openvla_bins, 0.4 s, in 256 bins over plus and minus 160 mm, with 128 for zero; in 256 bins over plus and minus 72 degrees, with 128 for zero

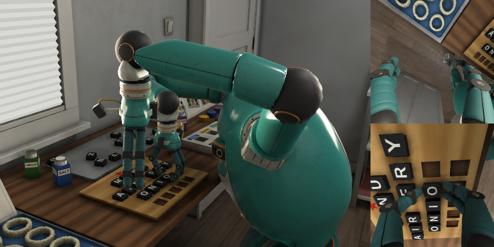R -58 159 1274, -1 95 32, 88 17 -45, 40, tips 0 -29 145, 12 28 147, -12 28 147. L -98 84 821, -2 95 33, -2 -33 95, 126, tips 0 75 145, 12 -74 147, -12 -74 147. Base. Camera 606, 2 -95 -32

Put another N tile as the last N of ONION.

108 102 133 128 134 130 81 128 128 128 128 128 128 128 128 128 128 128 128 128 128 128 255 128 128 128 128 128 128 128 128 128 128 128 128
